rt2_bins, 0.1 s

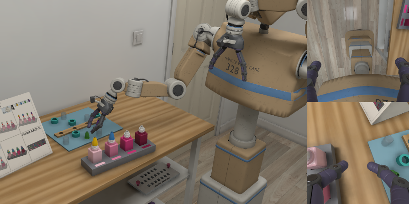R 542 -479 133, 51 -18 -84, -34 -94 -1, 33, tips 0 -25 146, 0 24 147. L 283 19 509, 0 0 -100, 0 -100 0, 126, tips 0 75 146, 0 -74 147. Base. Camera 1399 675 973, -66 -61 -44, -70 71 7

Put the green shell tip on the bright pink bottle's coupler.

0 121 114 120 128 128 121 189 128 128 128 128 128 128 128 128 128 128 128 128 0 128 128 128 128 128 128 128 128 128
